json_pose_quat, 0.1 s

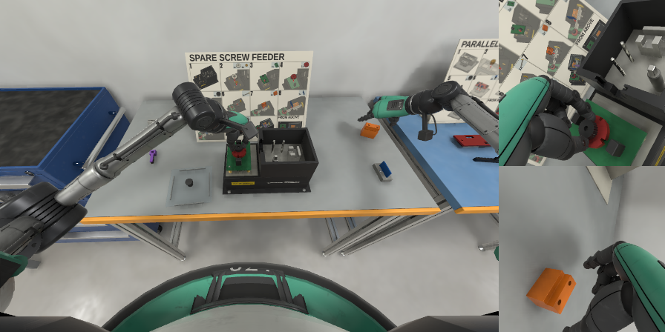R 624 -478 970, 47 -32 -82, 40 91 -12, 63, tips 15 -7 124, 15 100 126, 6 43 74, -10 40 66, -21 39 59. L 442 32 1031, 2 0 -100, -87 48 -1, 2, tips 4 -34 125, 27 -59 126, 6 -44 73, -10 -42 64, -21 -40 58. Base. Head 0 52. Camera 86 -1 1414, 60 0 -80, 0 -100 0
{"right": {"position": [0.624, -0.478, 0.970], "rotation": [0.274, 0.180, 0.938, -0.116], "gripper": 0.063, "thumb": [0.015, -0.007, 0.124], "index": [0.015, 0.100, 0.126], "middle": [0.006, 0.043, 0.074], "ring": [-0.010, 0.040, 0.066], "little": [-0.021, 0.039, 0.059]}, "left": {"position": [0.442, 0.032, 1.031], "rotation": [0.008, -0.508, 0.861, -0.004], "gripper": 0.002, "thumb": [0.004, -0.034, 0.125], "index": [0.027, -0.059, 0.126], "middle": [0.006, -0.044, 0.073], "ring": [-0.010, -0.042, 0.064], "little": [-0.021, -0.040, 0.058]}, "base": [0.000, 0.000, 0.000], "head": [-0.001, 0.907]}

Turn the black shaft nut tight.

{"right": {"index": [0.015, 0.099, 0.126], "ring": [-0.010, 0.040, 0.065]}, "left": {"position": [0.443, 0.032, 1.031], "gripper": 0.000, "thumb": [0.000, -0.035, 0.125], "index": [0.030, -0.058, 0.126], "middle": [0.006, -0.044, 0.072]}}
